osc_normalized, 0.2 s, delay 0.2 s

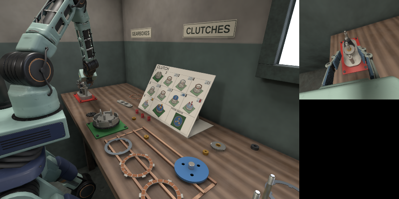R 301 538 110, -1 79 -61, 100 1 -1, 64. Base. Camera 64 -641 417, 52 78 -35, 83 -56 0

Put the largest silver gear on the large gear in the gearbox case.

[0.064, -0.282, 0.086, 0.003, -0.004, -0.066, -0.10, 0.000, 0.000, 0.000]
